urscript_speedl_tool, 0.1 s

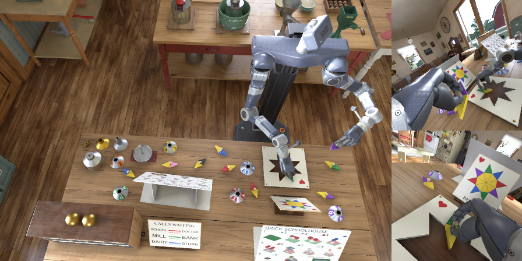R 567 1624 610, 27 95 -14, 15 -19 -97, 13, tips 15 32 124, 24 58 125, 7 61 125, -10 43 56, -22 41 51. L 794 1410 707, -49 84 -20, 54 48 69, 6, tips 16 -34 124, 24 -53 125, 6 -58 125, -10 -43 56, -22 -42 51. Base. Camera 1664, -1 87 49, 100 1 0

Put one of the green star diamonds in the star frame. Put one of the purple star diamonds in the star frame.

speedl(in_tool([0.011, 0.009, -0.064, 0.00, 0.00, 0.00]), a=5) # right
rq_move(170) # right
set_thumb([0.000, -0.034, 0.000]) # right
set_index([0.000, 0.050, 0.000]) # right
set_middle([0.000, 0.031, 0.000]) # right
set_ring([0.001, -0.006, 0.022]) # right
set_little([-0.007, 0.004, 0.022]) # right
speedl(in_tool([0.086, -0.075, 0.164, -0.36, 0.27, 0.55]), a=5) # left
rq_move(255) # left
set_thumb([0.000, 0.000, 0.000]) # left
set_index([0.000, 0.000, 0.000]) # left
set_middle([0.000, 0.000, 0.000]) # left
set_ring([0.000, 0.000, 0.000]) # left
set_little([0.000, 0.000, 0.000]) # left
set_base([0.000, 0.000, 0.00])
